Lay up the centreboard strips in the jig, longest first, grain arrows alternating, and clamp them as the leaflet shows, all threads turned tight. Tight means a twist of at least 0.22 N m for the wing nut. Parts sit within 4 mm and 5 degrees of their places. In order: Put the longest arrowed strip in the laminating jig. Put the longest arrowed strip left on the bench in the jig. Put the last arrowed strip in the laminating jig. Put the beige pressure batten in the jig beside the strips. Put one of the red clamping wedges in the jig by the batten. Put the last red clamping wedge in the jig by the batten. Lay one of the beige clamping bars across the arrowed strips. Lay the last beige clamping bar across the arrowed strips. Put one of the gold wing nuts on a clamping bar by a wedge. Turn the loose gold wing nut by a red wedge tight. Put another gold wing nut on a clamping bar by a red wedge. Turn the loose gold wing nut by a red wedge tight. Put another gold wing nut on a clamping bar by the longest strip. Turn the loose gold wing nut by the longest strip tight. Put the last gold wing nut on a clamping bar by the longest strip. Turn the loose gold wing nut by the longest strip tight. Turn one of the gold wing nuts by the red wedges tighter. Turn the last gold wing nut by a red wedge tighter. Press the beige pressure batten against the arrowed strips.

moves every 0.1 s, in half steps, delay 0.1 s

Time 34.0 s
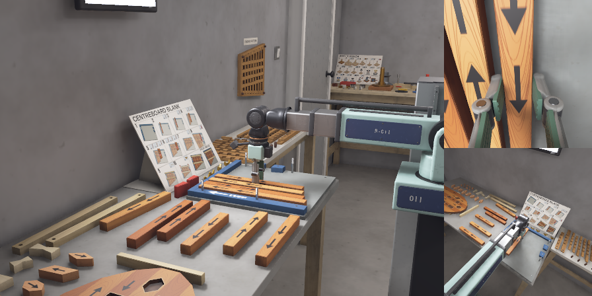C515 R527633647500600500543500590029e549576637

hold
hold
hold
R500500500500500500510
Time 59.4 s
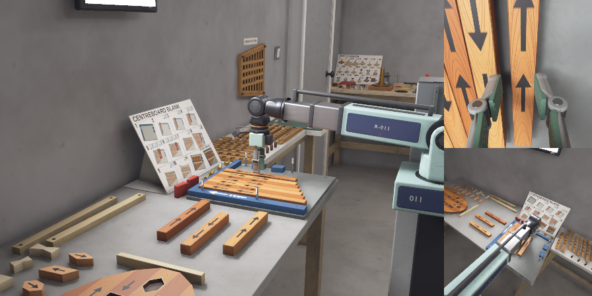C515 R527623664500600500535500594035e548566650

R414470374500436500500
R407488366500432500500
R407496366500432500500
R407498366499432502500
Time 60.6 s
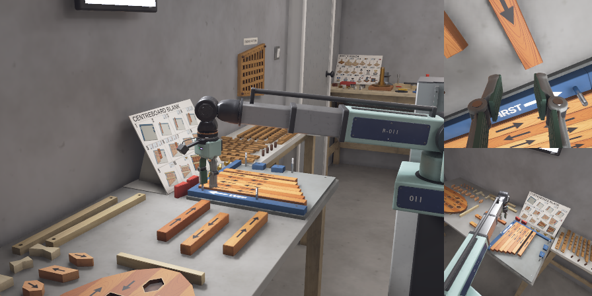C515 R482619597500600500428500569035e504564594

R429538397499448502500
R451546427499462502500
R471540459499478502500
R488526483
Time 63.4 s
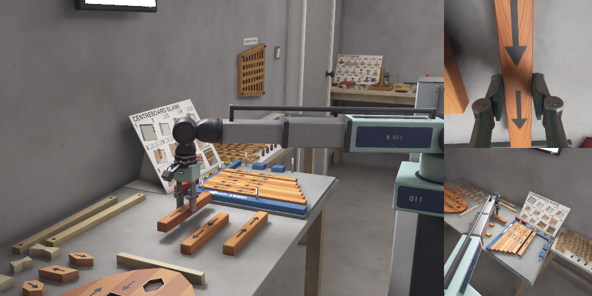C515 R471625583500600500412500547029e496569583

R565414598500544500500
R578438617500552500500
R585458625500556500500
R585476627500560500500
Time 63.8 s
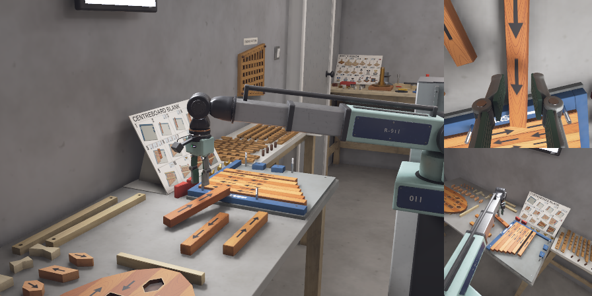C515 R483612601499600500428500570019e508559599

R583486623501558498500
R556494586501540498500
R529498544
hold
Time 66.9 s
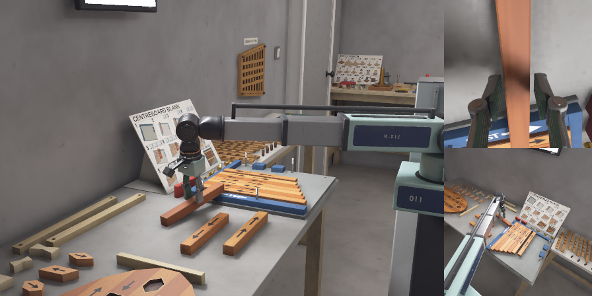C515 R474629599504599514422495563035e497573591

hold
hold
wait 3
R498478499503500503500
R497458495505500507500
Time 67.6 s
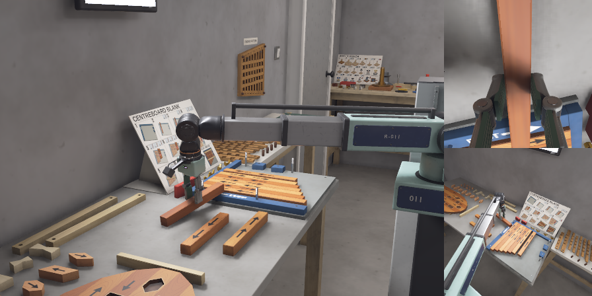C515 R474629599504599514422495563027e497573591

R490448487512500520500
R486456479519498533500
R480472474526498541500
R478486470528496545500
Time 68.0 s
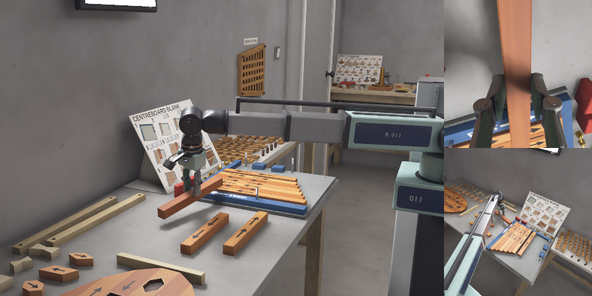C515 R472622597492597521424480562027e503568584

R477498471529498544500
R479504472527498543500
R480506474526498541500
R480510474526496541500
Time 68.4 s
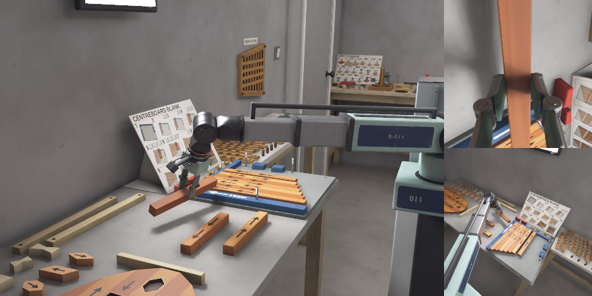C515 R469621592468587536432452555027e513573573

R480516471527496543500
R478522470530496545500
R478536470530498545500
R480548471529496544500
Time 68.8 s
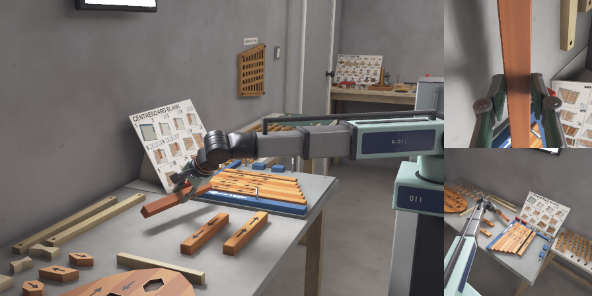C515 R465624587447569549446428544027e520586563

R486558479521498532500
R493556487511498519500
R497540495
hold
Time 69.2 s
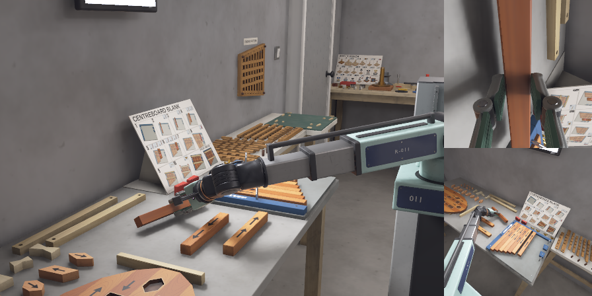C515 R463633584436553555460415535027e523600558

hold
hold
hold
R500500500502500501510
R500500500502500501506
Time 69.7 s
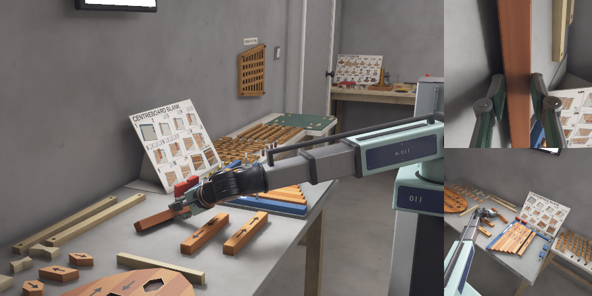C515 R462635584435553555460415535027e523601558

hold
hold
R505496497
R512490492
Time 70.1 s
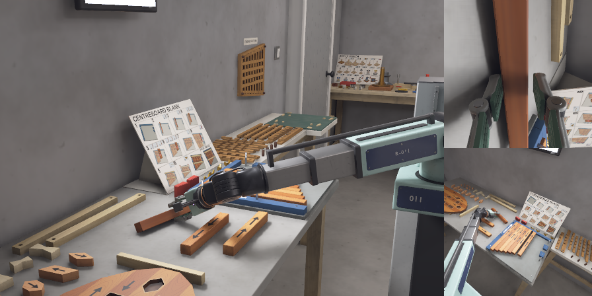C515 R462635584435552555460415534034e524601558

R518486484
R521482481
R522482479
R522482482
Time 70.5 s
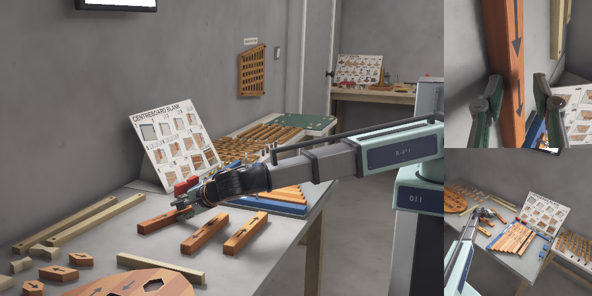C515 R465633581435552555460415534034e527598555

R518486487
hold
R504496495
hold
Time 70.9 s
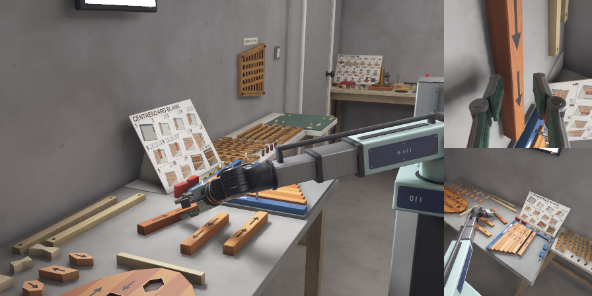C515 R468630579435552555460415534034e529597554

hold
R500500500
R500498500498500499500
R497490503493500492500
R493480505485500483500
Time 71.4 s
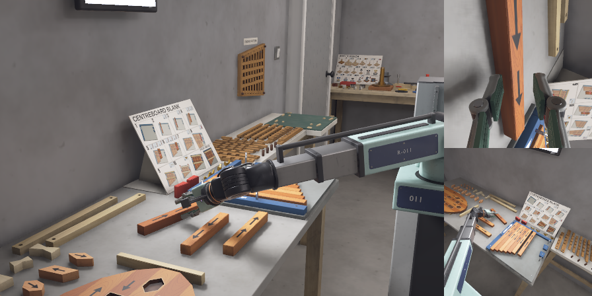C515 R468630579436554555459416535034e529596554

R490478510477500474500
R488484511471500466500
R486490512467500461500
R485494509466500460500
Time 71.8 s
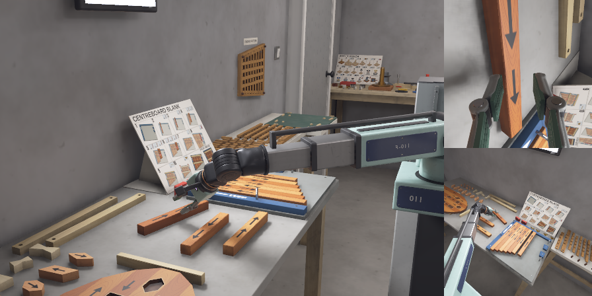C515 R466627581447572545446430547034e521585560

R487498510464500458500
R487500510464500458500
R487500510466500460500
R487500510466500460500
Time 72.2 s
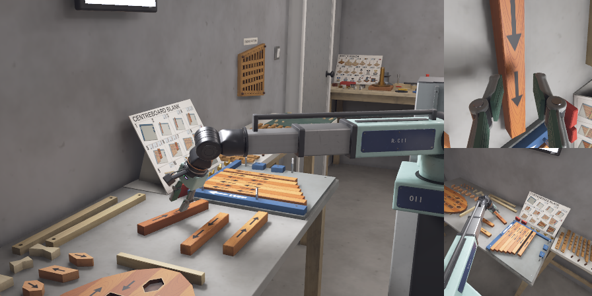C515 R464627582467590529432456559034e508576569

R487502510465502461500
R486502512465502461500
R487504510465502461500
R490504510469500465500
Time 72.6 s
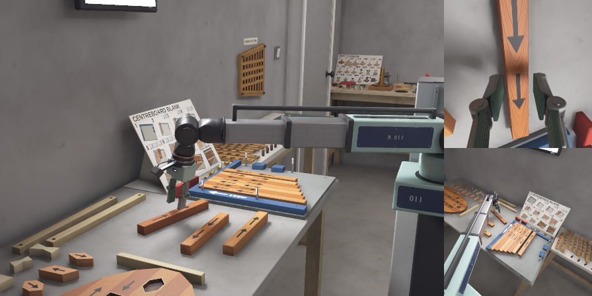C515 R462627584489599509426485565034e493572580

R492502507479500475500
hold
hold
hold
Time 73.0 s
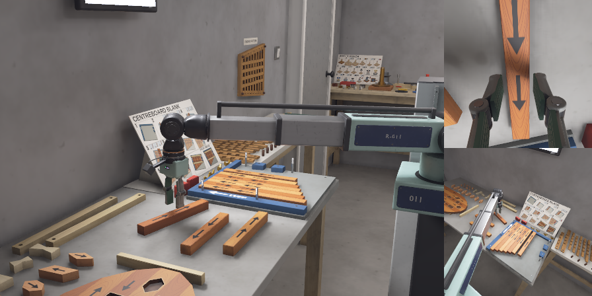C515 R461627585500600500425500566034e486571585

hold
R499518502
R500534503
R500546503
R500546500
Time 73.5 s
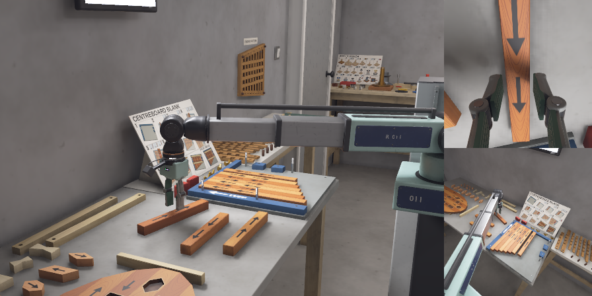C515 R461631585500600500425500566034e486575585

R500532500
hold
hold
hold
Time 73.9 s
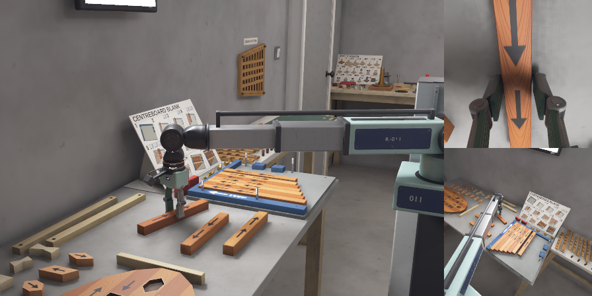C515 R461636585500600500425500566034e486579585

R500500500500500500485
hold
hold
hold
hold
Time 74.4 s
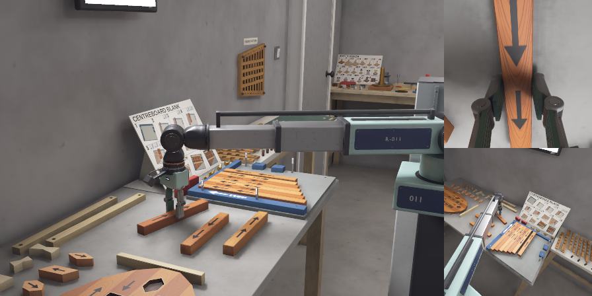C515 R461636585500600500425500566029e486579585

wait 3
R502478501
R503452505500502500500
R518418522500508500500
R535400543500516500500
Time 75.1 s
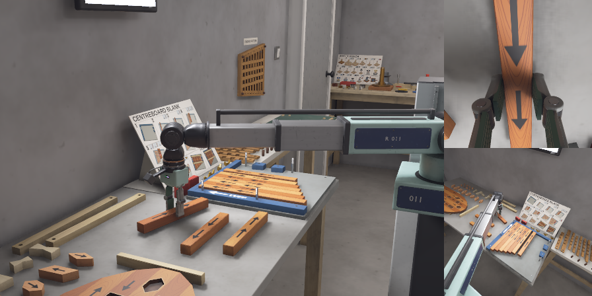C515 R461631586500600500425500566029e487573586

R556400571500528500500
R574416593500536500500
R587440609500544500500
R594458616500546500500
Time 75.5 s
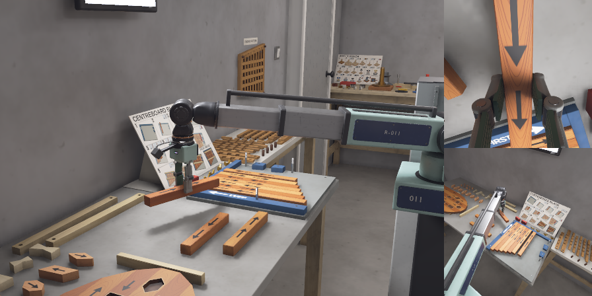C515 R471616598499600500437500578029e498560599

R596474621500548500500
R597484622501548498500
R599492623501550498500
R599496623501550498500
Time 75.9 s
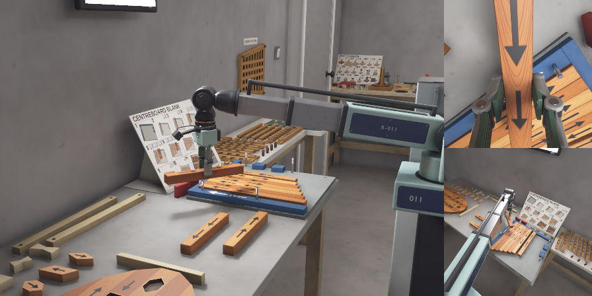C515 R487611618500600500461500592029e514557616

R597498625500550500500
R597500625500548500500
R597502625500548500500
R599504623501548498500
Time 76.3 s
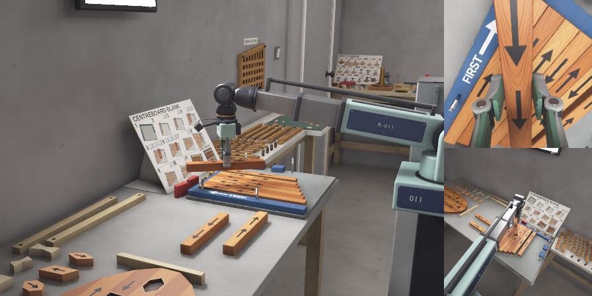C515 R503611640499600500490500599029e529558634

R599508623501550498500
R597516622501548498500
R596528621500548500500
R592544615500546500500
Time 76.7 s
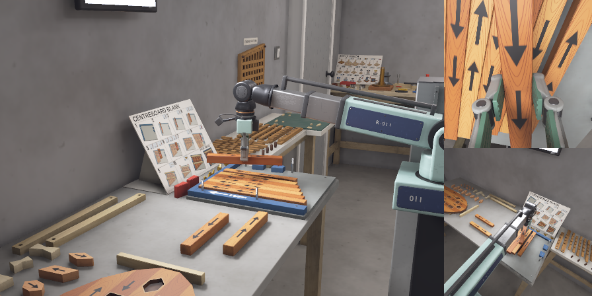C515 R520613661500600500518500598029e544560652

R581568601501540498500
R564586580501532498500
R540586550501520498500
R520574523
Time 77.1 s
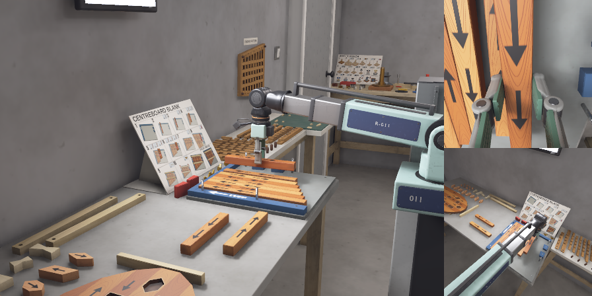C515 R533625677500600499540500592029e554571664

R500546500
R490524487
R485508480
R485502480
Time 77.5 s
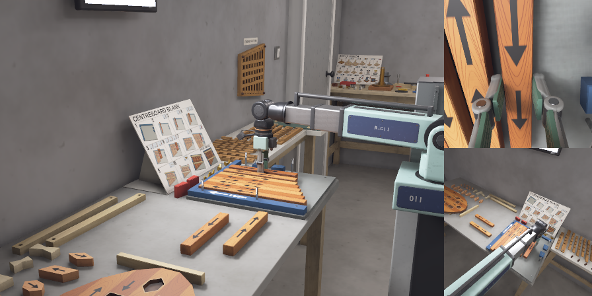C515 R533633678500600500543500590029e554576663

hold
hold
R497500497
hold
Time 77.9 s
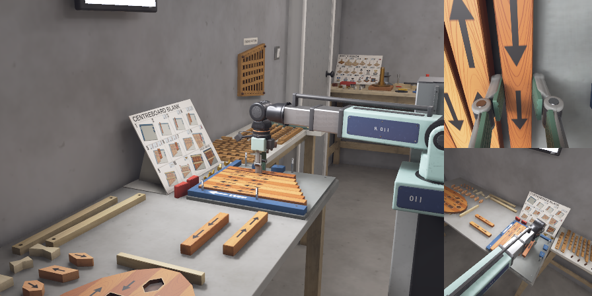C515 R532633676500600500543500590029e553576662

hold
hold
R500500500500500500510
R500500500500500500506
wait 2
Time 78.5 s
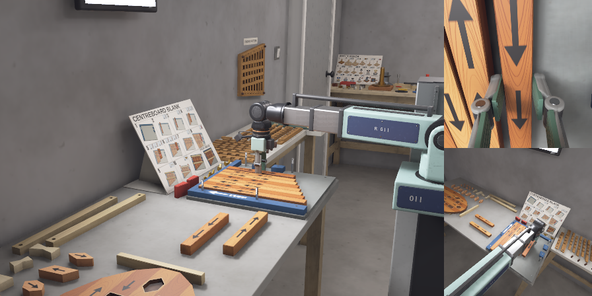C515 R532633676500600500543500590035e552576662

R500496500
R500476500
R501454493500504500500
R496430463500514500500
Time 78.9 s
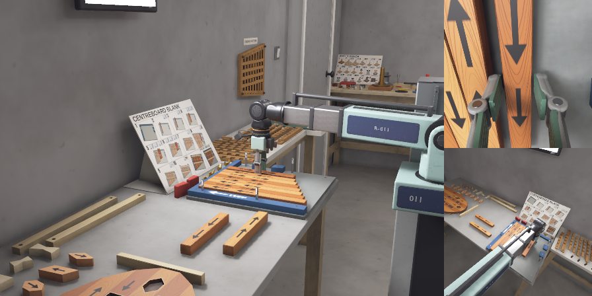C515 R532629676500600500543500590035e552573662

R489420424500528500500
R482428385500544500500
R478446359500554500500
R476466345500558500500
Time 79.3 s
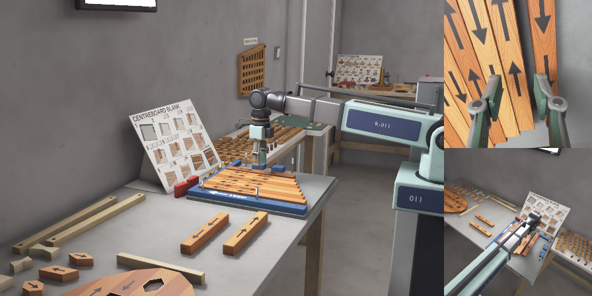C515 R529617659500600500561500579035e551563647

R476478339500560500500
R476488339499562502500
R476494339499562502500
R476498339499562502500
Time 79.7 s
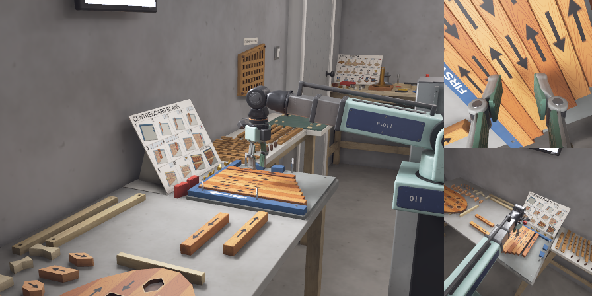C515 R525614632500600501585500552035e549561624

R476500339497562500500
R476502339497562500500
R476502339497562500500
R476504339499562502500
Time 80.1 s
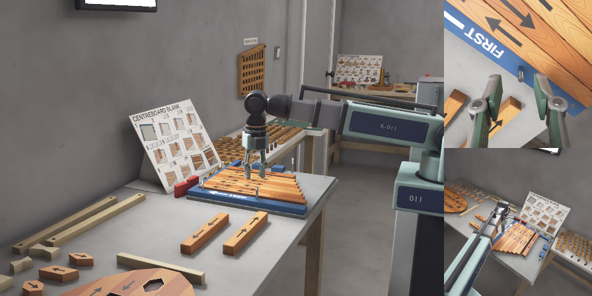C515 R521614605500600501598500519035e546561602

R474506338499562502500
R473514339499562502500
R473522342497562500500
R477536350498558499500
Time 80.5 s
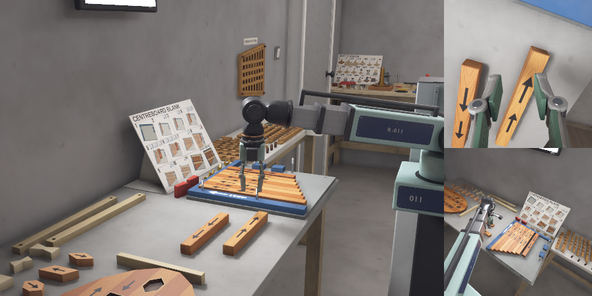C515 R517616577500600501598501482035e542562579

R480548366498552499500
R485556401497538500500
R489556440499524502500
R494540472
